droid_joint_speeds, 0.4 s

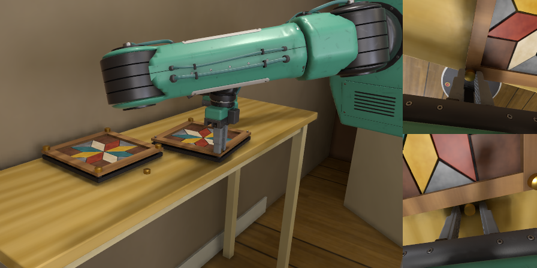R joints 88 19 -109 91 87 -71 -25, 580 -30 874, 0 0 -100, 99 16 0, 32. L joints 75 50 -93 131 -108 85 93, 410 184 906, 0 0 -100, 20 -98 0, 17. Torso joints 666. Base. Camera -171 976 1280, 60 -73 -33, -76 -64 4

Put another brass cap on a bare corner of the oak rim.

[0.00, 0.00, 0.00, 0.00, 0.00, 0.00, 0.00, 0.71, 0.00, 0.00, 0.00, 0.00, 0.00, 0.00, 0.00, 0.71, 0.000, 0.000, 0.000, 0.000]
